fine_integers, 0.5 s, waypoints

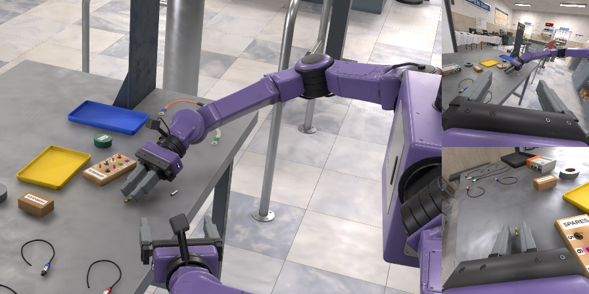R 656 -72 20, 42 78 -47, 88 -47 0, 22. L 481 279 197, 35 -93 -7, -93 -36 1, 94. Camera 285 1258 894, 12 -87 -48, -98 -18 9
65584,-7154,2016,-19872,-11958,-11954,2194,48088,27928,19718,15339,-10509,14237,9400

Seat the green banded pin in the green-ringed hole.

65644,-7157,1782,-19877,-11949,-11973,0,48068,27903,19741,15337,-10514,14237,9400
